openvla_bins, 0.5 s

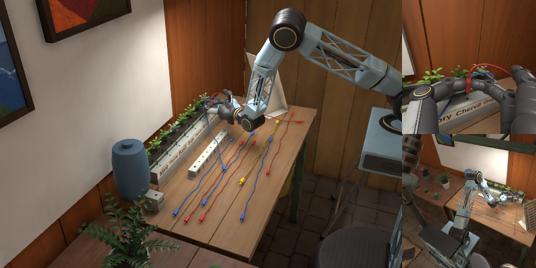R 50 -150 1839, -64 -33 70, 77 -36 53, 5, tips 0 -16 158, 30 98 175, 0 12 160, -30 101 173. Base. Camera 1750, -3 -86 -51

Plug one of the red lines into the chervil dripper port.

125 134 137 128 128 128 0 128 125 130 128 138 121 128 134 132 128 138 121 128 128 128
